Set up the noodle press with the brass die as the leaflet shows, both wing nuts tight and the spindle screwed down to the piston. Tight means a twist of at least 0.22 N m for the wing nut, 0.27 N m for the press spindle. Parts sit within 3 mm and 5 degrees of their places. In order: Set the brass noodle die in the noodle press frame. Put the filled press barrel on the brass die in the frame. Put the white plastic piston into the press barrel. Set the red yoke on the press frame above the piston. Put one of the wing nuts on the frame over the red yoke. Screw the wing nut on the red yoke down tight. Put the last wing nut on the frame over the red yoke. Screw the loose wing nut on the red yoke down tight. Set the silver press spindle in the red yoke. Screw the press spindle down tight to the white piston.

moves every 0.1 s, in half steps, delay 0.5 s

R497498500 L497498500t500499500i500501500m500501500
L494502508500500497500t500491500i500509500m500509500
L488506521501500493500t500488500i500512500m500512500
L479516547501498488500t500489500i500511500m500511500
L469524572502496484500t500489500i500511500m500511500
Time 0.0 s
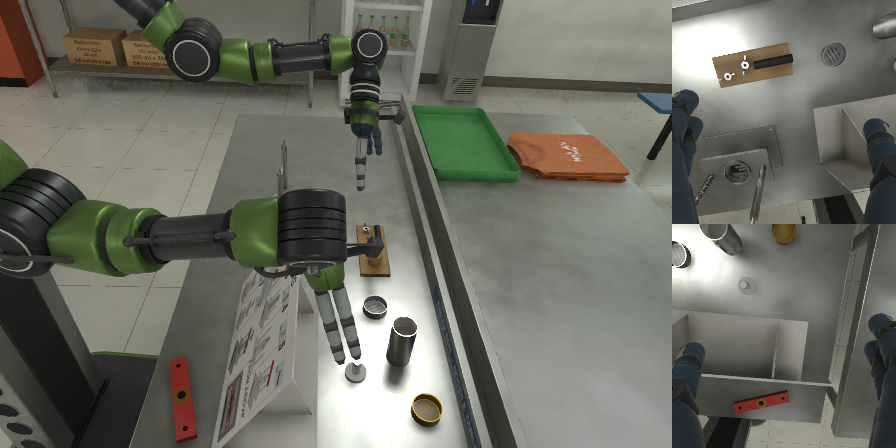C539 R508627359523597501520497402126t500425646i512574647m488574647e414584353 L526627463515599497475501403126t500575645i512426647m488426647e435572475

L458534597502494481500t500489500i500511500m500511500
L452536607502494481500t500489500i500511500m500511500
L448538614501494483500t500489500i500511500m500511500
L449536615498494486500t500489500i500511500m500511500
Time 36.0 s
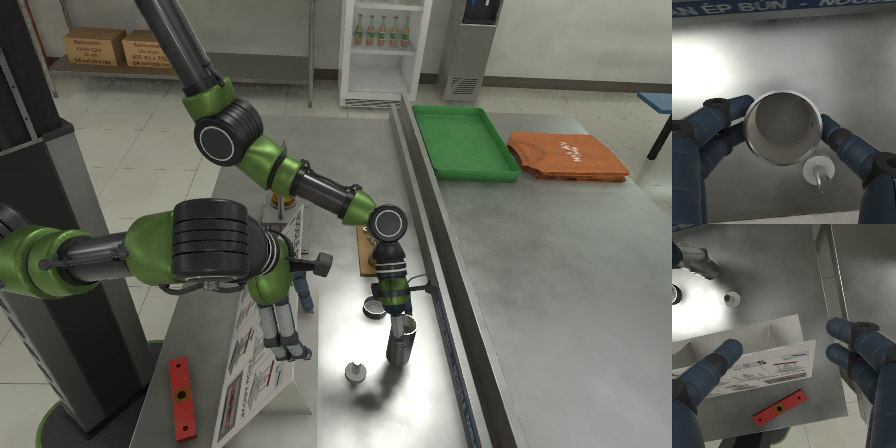C539 R496623348535594497489501401067t500457645i512541647m488542647e394596353 L546682397529596496487500401045t500531645i512469646m488469646e455598441

L448452616501474498500
L448452616501474498500
L446454615500472500500
L445454614502470501500
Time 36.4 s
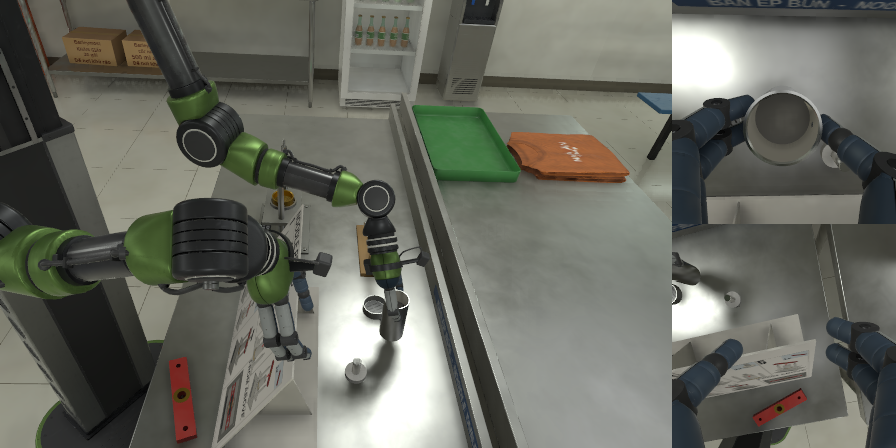C539 R496623349535594497489501401067t500457645i512541647m488542647e394596353 L541674411529596499497500400045t500531645i512469646m488469646e442603447

L440456613502470501500
L439454612502470501500
L434456611500470500500
L433456610500470500500
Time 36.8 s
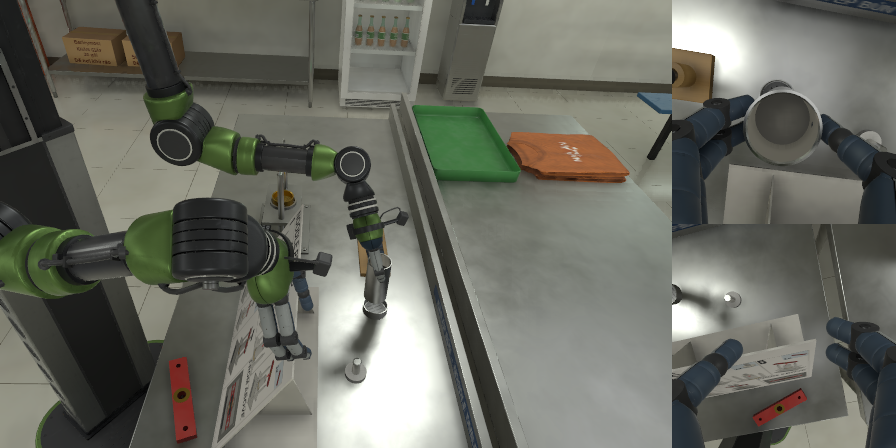C539 R496623348535594497489501401067t500457645i512541647m488542647e394596353 L532667431529596503513499401045t500531645i512469646m488469646e427606452

L430460607500470500500
L425460607502470501500
L422464604503468500500
L418466603503468500500
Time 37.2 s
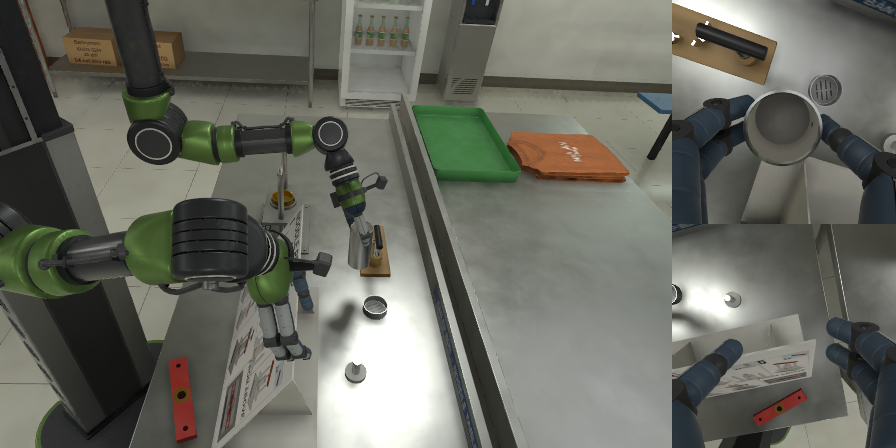C539 R496623348535594497489501401067t500457645i512541647m488542647e394596353 L522660451528596508530499405045t500531645i512469646m488469646e415607452

L413472600502468501500
L410476597502468501500
L404484592502468501500
L400490590502468501500
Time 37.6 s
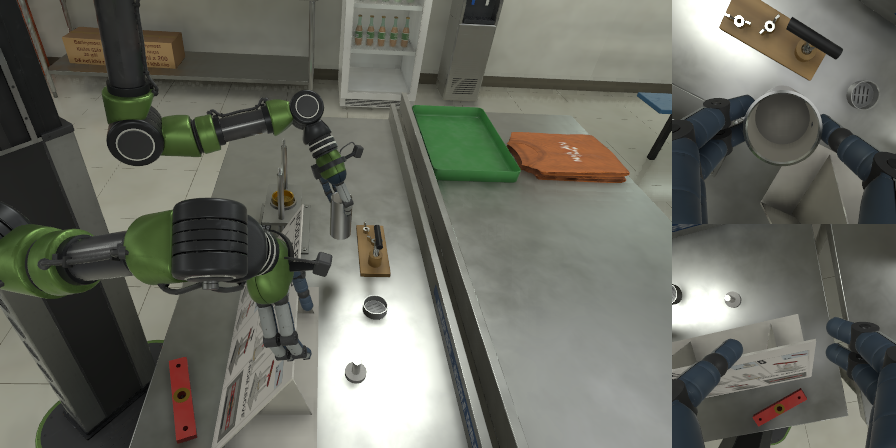C539 R496623348535594497489501401067t500457645i512541647m488542647e394596353 L510653469526596512547499412045t500531645i512469646m488469646e406606448

L398500583502468501500
L401506573502468501500
L417510555503474500500
L438508538502482501500
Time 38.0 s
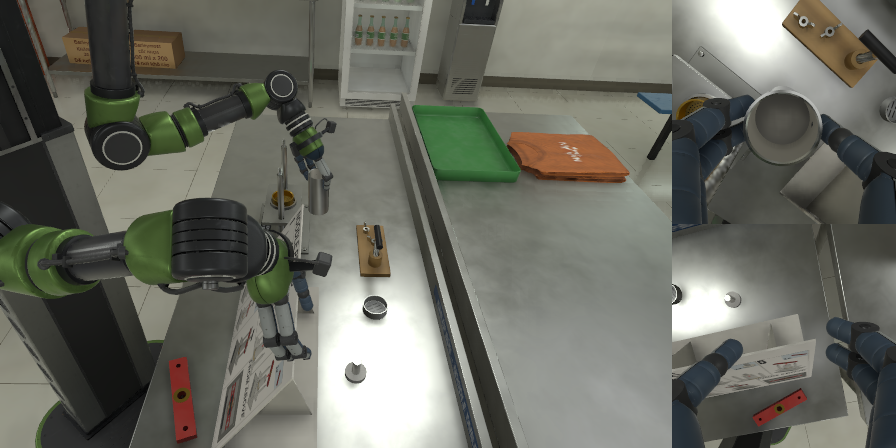C539 R496623348535594497489501401067t500457645i512541647m488542647e394596353 L495649486523596517562499422045t500531645i512469646m488469646e401604440

L464506520502490501500
L483502509
hold
hold
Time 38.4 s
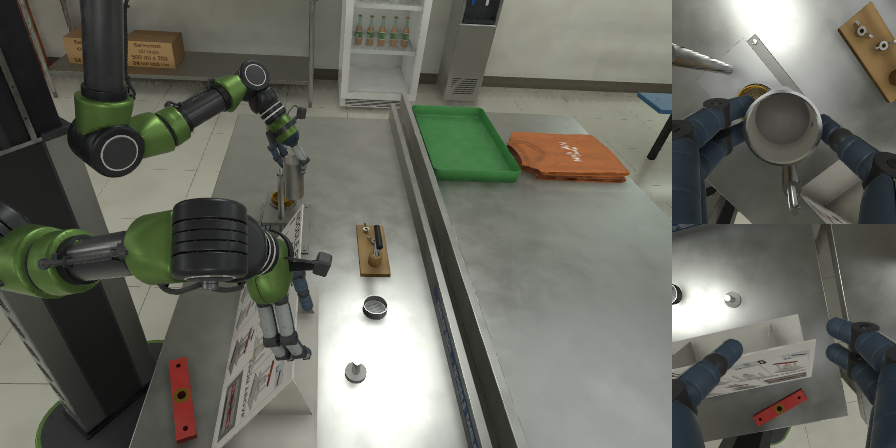C539 R496623348535594497489501401067t500457645i512541647m488542647e394596353 L478650499520596521575499434045t500531645i512469646m488469646e401602431

hold
hold
L499500502
L499504504
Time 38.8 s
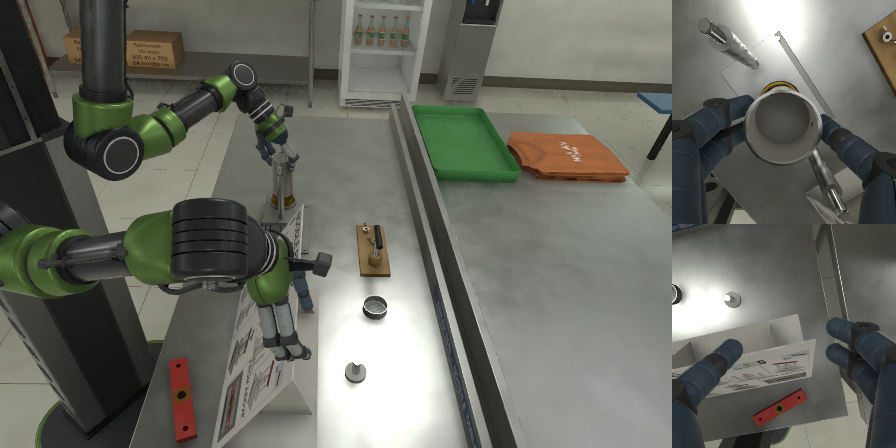C539 R496623348535594497489501401067t500457645i512541647m488542647e394596353 L474651501518596522578500438045t500531645i512469646m488469646e402602428

L499506504500500503500
L499508504
L498508503
L497508500
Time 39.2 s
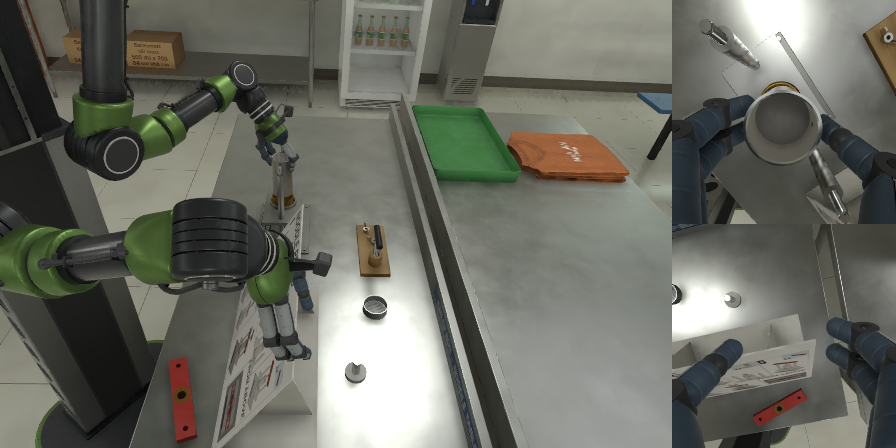C539 R496623348535594497489501401067t500457645i512541647m488542647e394596353 L474651501518596522578500438045t500531645i512469646m488469646e402602429

L497508500
L497508500
L496508499
L496508499
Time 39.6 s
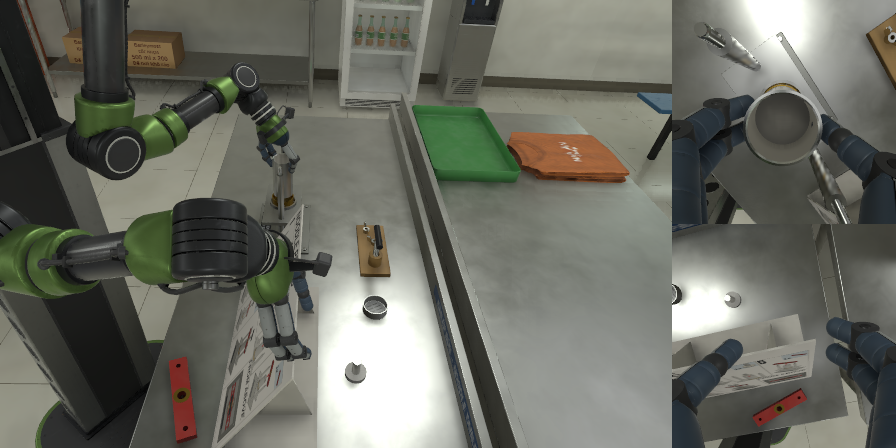C539 R496623348535594497489501401067t500457645i512541647m488542647e394596353 L475653502517596522578501438045t500531645i512469646m488469646e403602430

L496508499
L497510500
L497508500
L498508499
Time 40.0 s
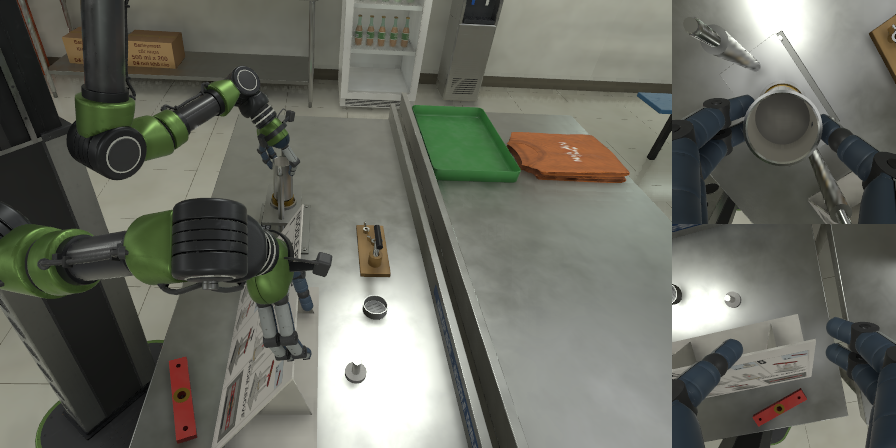C539 R496623348535594497489501401067t500457645i512541647m488542647e394596353 L475655502517596523578501438045t500531645i512469646m488469646e403602430

L498508499
L497510500
L497510500
L497508500
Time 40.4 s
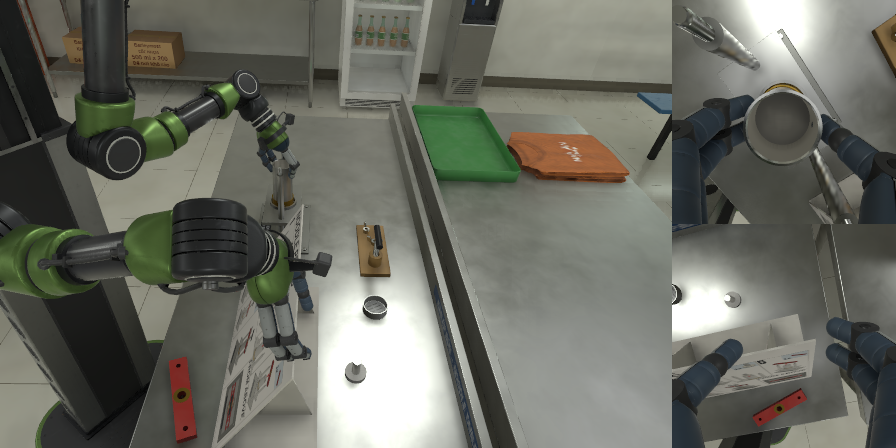C539 R496623348535594497489501401067t500457645i512541647m488542647e394596353 L474658502517596522578501438045t500531645i512469646m488469646e403602430

hold
L497496500
hold
hold
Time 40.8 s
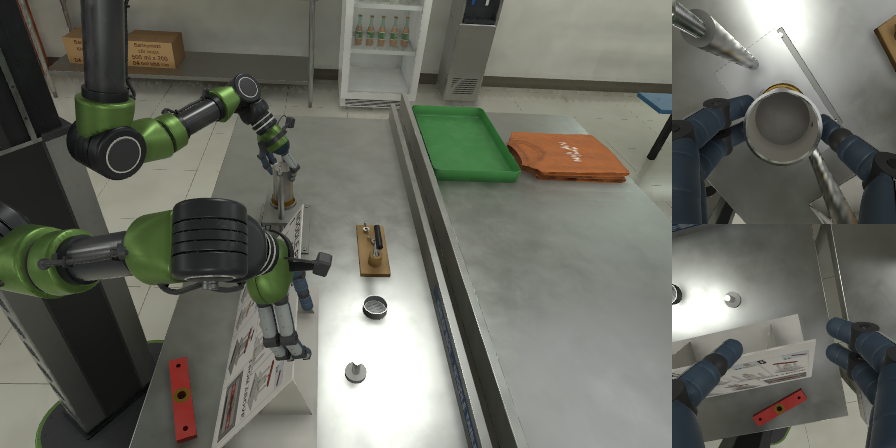C539 R496623348535594497489501401067t500457645i512541647m488542647e394596353 L475660502517596522578501438045t500531645i512470646m488469646e403602430

hold
hold
hold
L497500500t500486497i500512497m500512497
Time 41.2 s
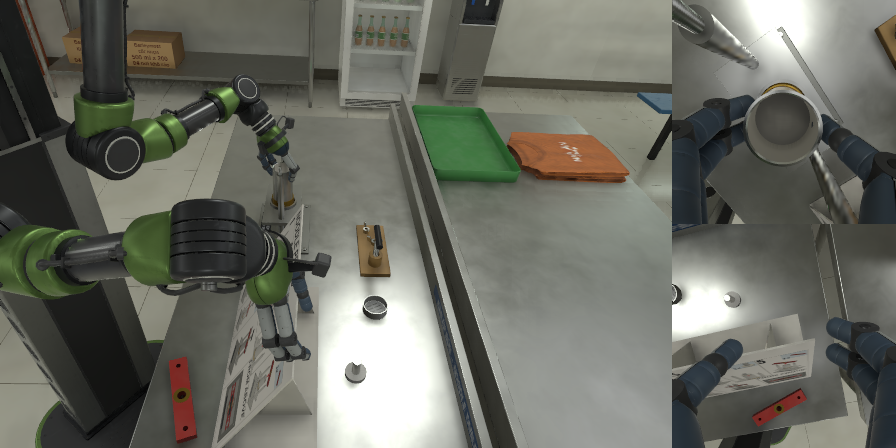C539 R496623348535594497489501401067t500457645i512541647m488542647e394596353 L474660502517596523578501438045t500531645i512470646m488469646e403602430

Lt500495499i500504499m500504499
L497498500t500501500i500499500m500499500
Lt500502500i500498500m500498500
Lt500503500i500497500m500497500
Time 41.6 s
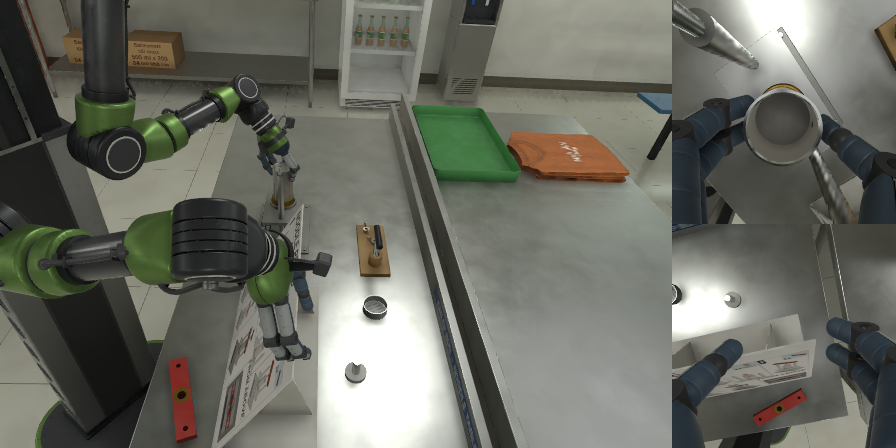C539 R496623348535594497489501401067t500457645i512541647m488542647e394596353 L474659502517596522578501438045t500531645i512470646m488469646e403602430

Lt500504500i500496500m500496500
Lt500505500i500495500m500495500
hold
Li500497500
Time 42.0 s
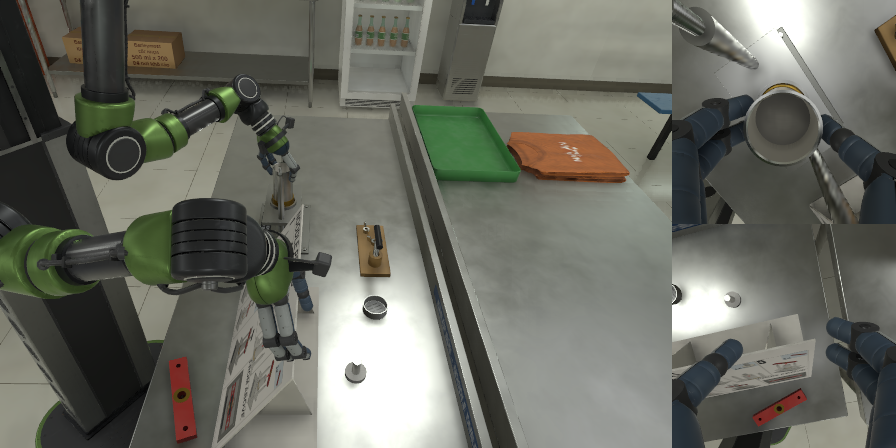C539 R496623348535594497489501401067t500457645i512541647m488542647e394596353 L474659502517596523578501438049t500533645i512468646m488468646e403602430

hold
hold
hold
L498496499
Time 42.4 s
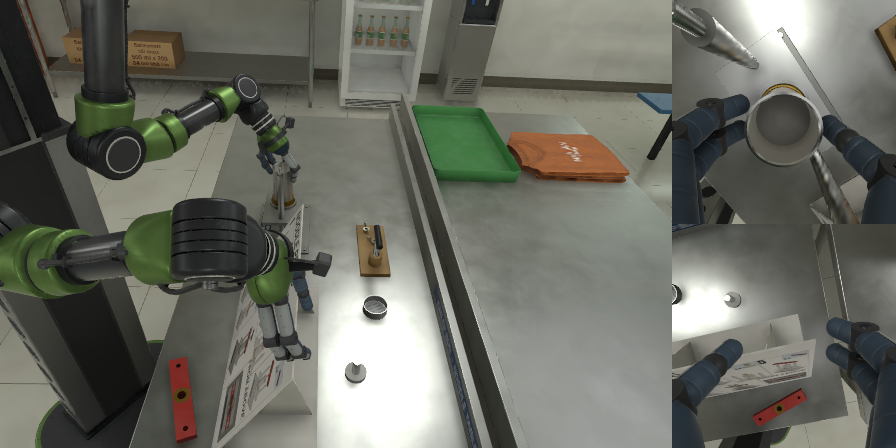C539 R496623348535594497489501401067t500457645i512541647m488542647e394596353 L474659502517596523578501438058t500538645i512464646m488463646e403602430

L498482499
L497466500
L497454500
L501452498498504499500
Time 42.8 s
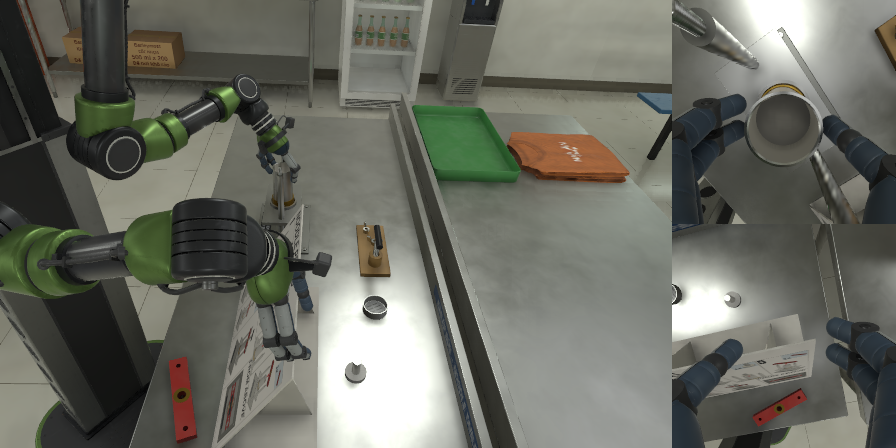C539 R496623348535594497489501401067t500457645i512541647m488542647e394596353 L474659502517596523578501438060t500539645i512462646m488462646e403602430

L513452487497512500500
L528456471496522499500
L549466447494534501500
L566476425494542501500
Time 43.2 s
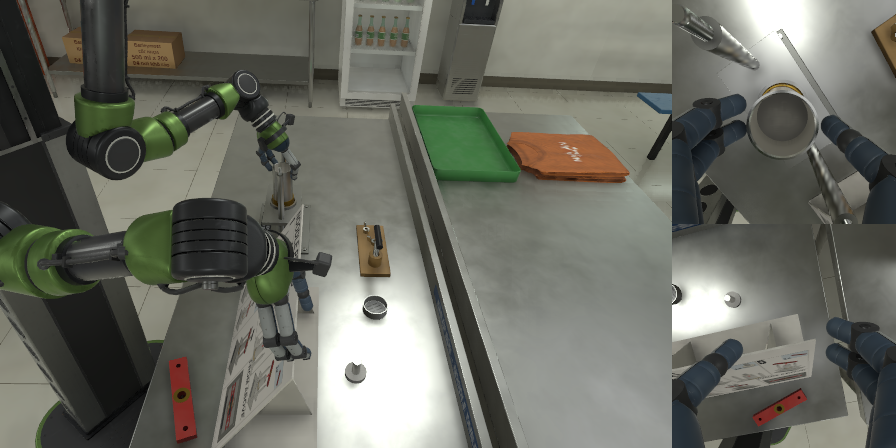C539 R496623348535594497489501401067t500457645i512541647m488542647e394596353 L474655502517596523578501438060t500539645i512462646m488462646e402602430

L575490406493548502500
L577500397493550502500
L572510394494550501500
L569518391496550499500
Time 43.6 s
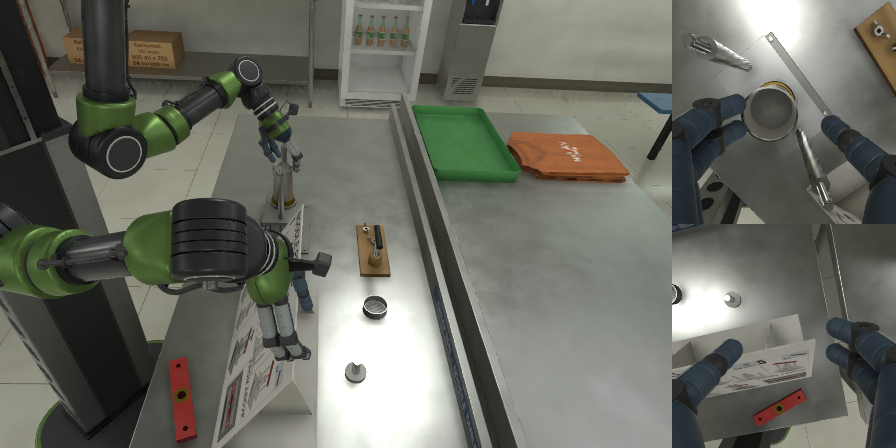C539 R496623348535594497489501401067t500457645i512541647m488542647e394596353 L479648498519596519571500430060t500539645i512462646m488462646e402603433

L563526389496550499500
L560530387497550498500
L554536385500550497500
L549540384500550497500
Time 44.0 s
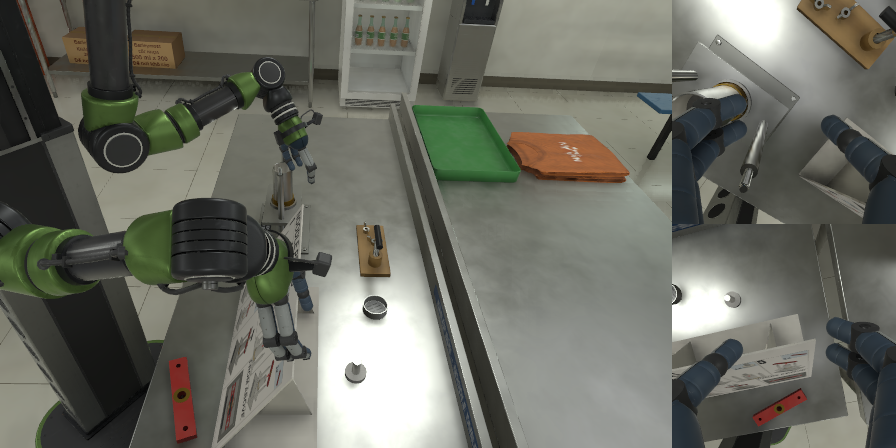C539 R496623348535594497489501401067t500457645i512541647m488542647e394596353 L492647481521597510548499412060t500539645i512462646m488462646e402604441

L543546382500550497500
L542548381499550494500
L537554380499548494500
L534556377499548494500
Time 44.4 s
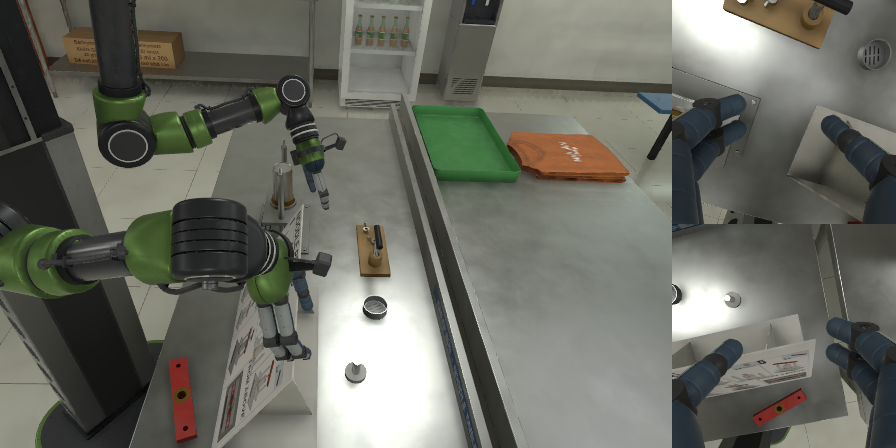C539 R496623348535594497489500401067t500457645i512541647m488542647e394596353 L503652462523597503521498402060t500539645i512462646m488462646e405606448

L530558376501548496500
L528558375501550496500
L527558374500550497500
L525558373500548497500
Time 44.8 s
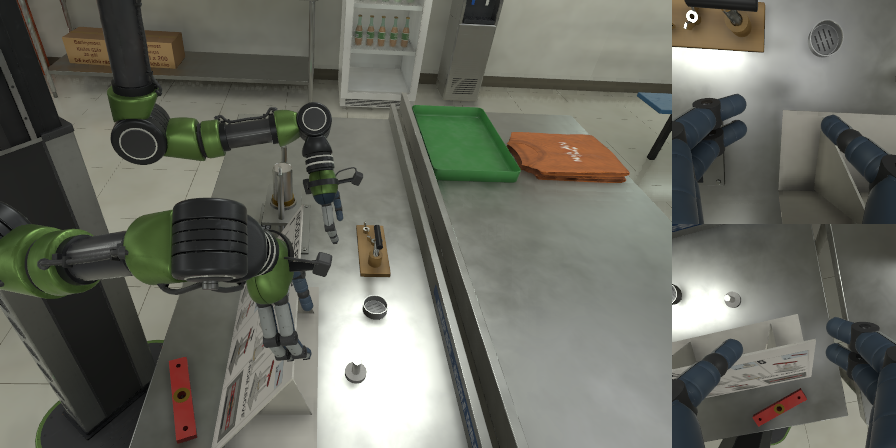C539 R496623348535594497489500401067t500457645i512541647m488542647e394596353 L511660441525597497492499400060t500539645i512462646m488462646e412606452

L522556373500548500500
L521554372500548500500
L518548375499548502500
L515542383499546502500
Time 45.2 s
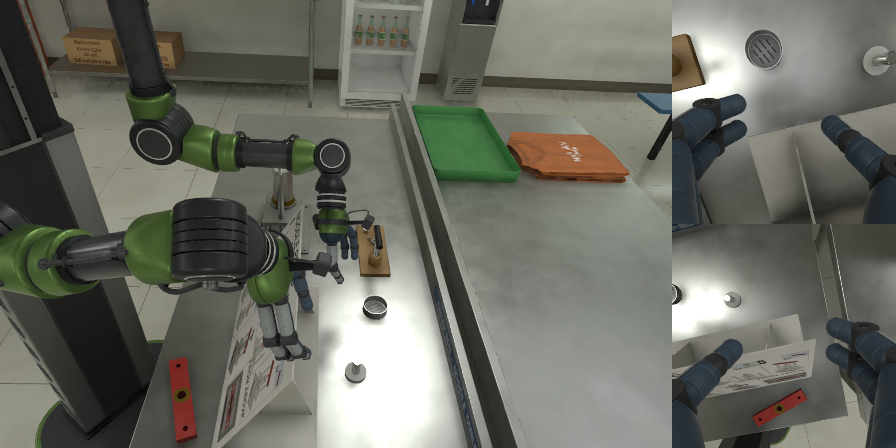C539 R496623348535594496489500401067t500457645i512541647m488542647e394596353 L517671420525596491464500407060t500539645i512462646m488462646e424606452

L511530405499538502500
L505520431499528502500
L501510460
hold
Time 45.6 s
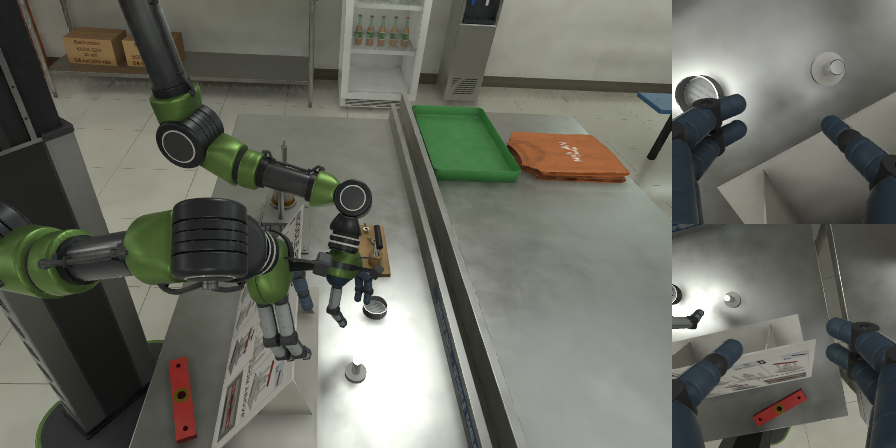C539 R496623348535594496489500401067t500457645i512541647m488542647e394596353 L521680398521596485439501421060t500539645i512462646m488462646e440604446

hold
hold
hold
hold
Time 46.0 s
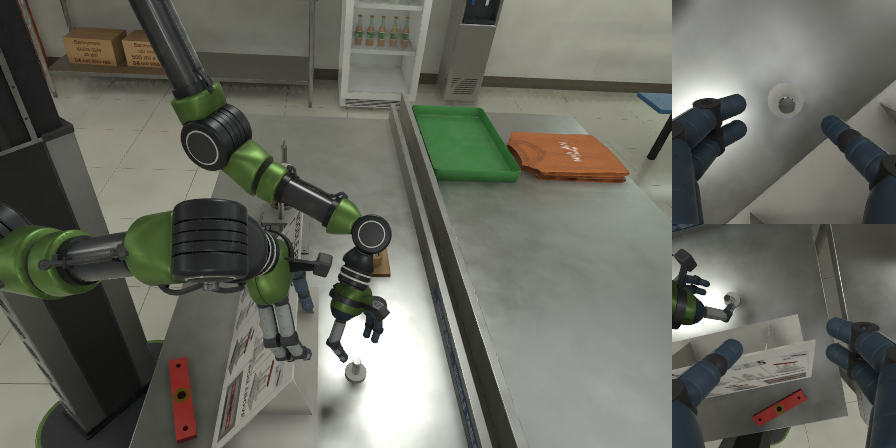C539 R496623348535594497489501401067t500457645i512541647m488542647e394596353 L523685384517597481425500433060t500539645i512462646m488462646e452599438

L499502502t500492500i500508500m500508500
L497506500t500488500i500512500m500512500
L497514500t500488500i500512500m500512500
L497518500t500489500i500511500m500511500
